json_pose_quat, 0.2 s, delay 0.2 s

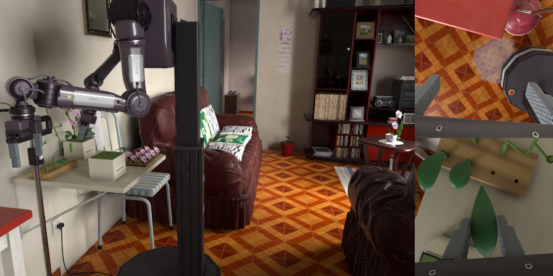R 439 -165 179, 33 8 -94, 25 -97 0, 32. L 341 439 253, 0 0 -100, 0 -100 0, 110. Base. Camera -241 1373 542, 4 -97 -23, -100 -4 0
{"right": {"position": [0.439, -0.165, 0.179], "rotation": [0.020, -0.977, -0.127, -0.172], "gripper": 0.032}, "left": {"position": [0.341, 0.439, 0.253], "rotation": [0.001, 1.000, 0.000, -0.001], "gripper": 0.110}, "base": [0.000, 0.000, 0.000]}

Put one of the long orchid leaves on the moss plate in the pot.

{"right": {"position": [0.372, -0.177, 0.207], "rotation": [0.063, -0.912, -0.373, -0.158], "gripper": 0.031}, "left": {"position": [0.342, 0.439, 0.254], "rotation": [0.000, 1.000, 0.000, 0.000]}}
